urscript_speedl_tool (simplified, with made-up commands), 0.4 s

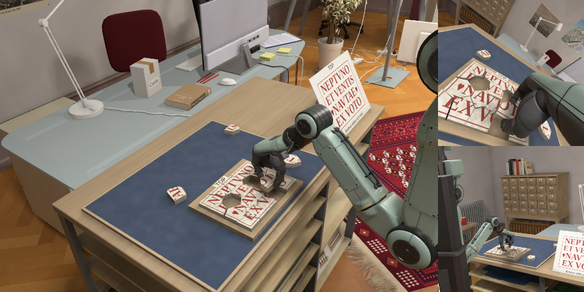R 106 695 883, 0 100 0, -67 0 74, 24, tips 19 26 148, 20 83 150, 8 54 75, -13 51 67. Base. Camera 777, -3 55 84, 100 5 0

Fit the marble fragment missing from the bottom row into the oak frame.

speedl(in_tool([-0.021, -0.043, 0.024, 0.00, 0.00, -0.30]), a=5)
rq_move(236)
set_thumb([0.000, 0.000, 0.000])
set_index([0.000, 0.000, 0.000])
set_middle([0.000, 0.000, 0.000])
set_ring([0.000, 0.000, 0.000])
set_base([0.000, 0.000, 0.000])
